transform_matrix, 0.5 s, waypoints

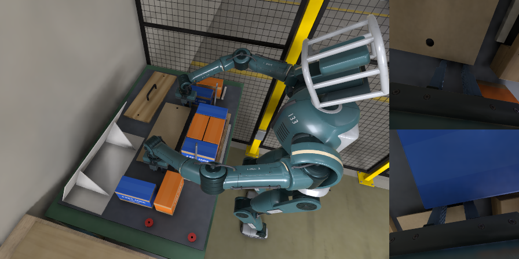R 606 -221 36, 0 -20 -98, -100 0 0, 30. L 606 220 34, 0 0 -100, -100 0 0, 30. Base. Camera 322 648 985, 16 -59 -79, -96 -28 1
right matrix: 0.000 -1.000 0.001 0.606 -0.981 0.000 -0.196 -0.221 0.196 -0.001 -0.981 0.036; gripper: 0.030
left matrix: -0.003 -1.000 -0.002 0.606 -1.000 0.003 0.001 0.220 -0.001 0.002 -1.000 0.034; gripper: 0.030
base: 0.000 0.000 0.000

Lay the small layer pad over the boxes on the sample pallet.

right matrix: 0.001 -1.000 0.004 0.606 -0.981 -0.002 -0.195 -0.215 0.195 -0.003 -0.981 0.033
left matrix: -0.002 -1.000 0.000 0.606 -1.000 0.002 0.002 0.215 -0.002 0.000 -1.000 0.031
